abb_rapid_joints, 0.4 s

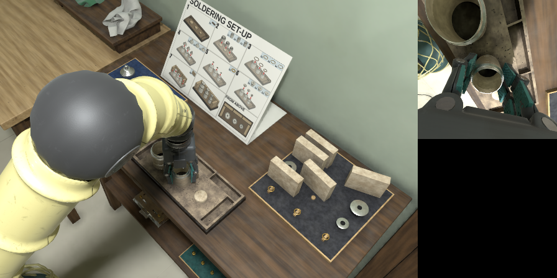R joints 151 24 9 121 -42 -39 -11, 624 -281 62, 0 0 -100, 67 -75 0, 50. Torso joints 506. Camera 199 -687 977, 49 36 -79, 60 -80 0
MoveAbsJ [150.5,23.6,8.5,120.8,-42.2,-38.5,-10.6], vmax, fine, tool0;
g_MoveTo 50.3;
Set_torso [506.1];

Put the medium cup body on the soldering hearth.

MoveAbsJ [150.4,24.1,8.9,120.9,-43.0,-38.8,-9.9], vmax, fine, tool0;
g_MoveTo 45.8;
